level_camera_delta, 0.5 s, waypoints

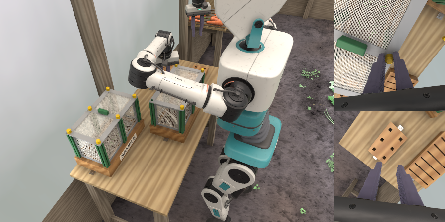R 146 718 1367, 0 100 0, -99 0 -16, 32. L -41 786 1027, -3 98 17, -99 0 -17, 17. Base. Camera 1025, -3 70 71, 100 4 0

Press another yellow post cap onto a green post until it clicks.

R500500500 L500503500500500500515 B500500500
